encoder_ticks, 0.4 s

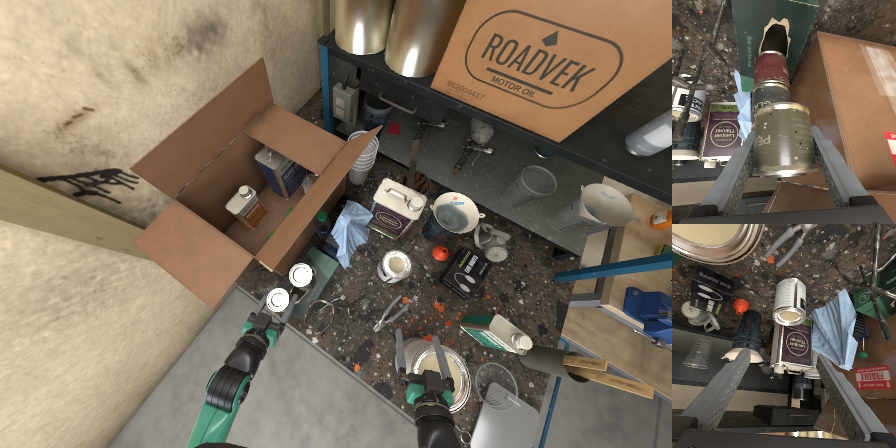R joints -1 -46 141 -1 -45 1, 228 -200 323, 76 0 -65, 0 100 0, 80. L joints -7 -36 125 0 -39 0, 270 167 270, 76 -9 -64, 12 99 -1, 59. Torso joints 632. Base. Head 10 69. Camera 255 10 943, 36 6 -93, 17 -98 0
2042,1526,3652,2040,1534,2057,80,1973,1643,3470,2053,1601,2047,59,632,0,0,2048,2162,2830

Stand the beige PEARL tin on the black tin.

2041,1526,3652,2039,1534,2058,80,1937,1647,3509,2063,1557,2035,49,632,0,0,2048,2161,2830
